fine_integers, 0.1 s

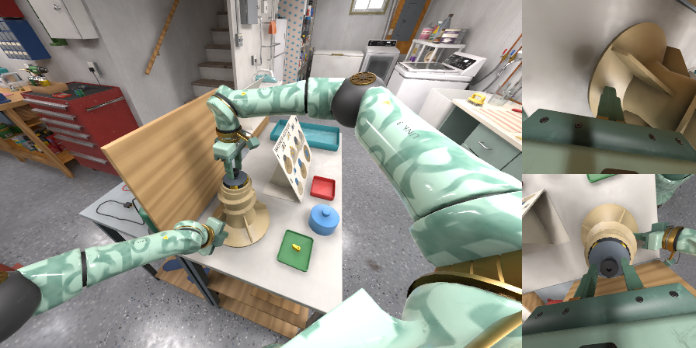R 549 -155 1091, 0 -1 -100, -64 76 -1, 42. L 492 -69 851, 32 -49 -81, 45 -67 59, 0. Base. Head -26 41. Camera 119 -38 1453, 68 -34 -65, -44 -90 0
54859,-15469,109131,-10768,29502,-112,4159,49212,-6930,85096,24220,7318,2364,0,0,0,0,-4611,7116

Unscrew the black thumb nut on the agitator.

54822,-15438,109078,-3714,31144,-18,4159,49164,-6906,84874,24259,7336,2335,67,4,-10,1,-4603,7116
